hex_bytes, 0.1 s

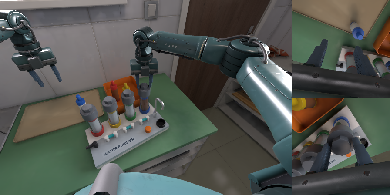R -10 351 462, -1 100 0, 99 1 13, 45. L -393 297 419, 0 100 0, 85 0 53, 54. Base. Camera 1361, 0 68 73, 100 0 0

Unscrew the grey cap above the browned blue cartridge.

8008008007FF80BA75965800800800800800800824800800800
